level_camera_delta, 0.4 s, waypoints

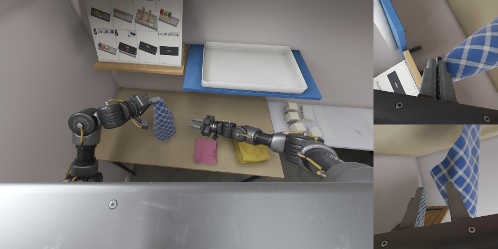R 33 712 422, -88 29 37, -38 2 -93, 30. L -131 491 408, 58 44 69, -61 79 1, 2. Base. Head 0 60. Camera 1620, 0 87 50, 100 0 0

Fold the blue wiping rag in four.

R500500500 L500501493500528500503 B500500500
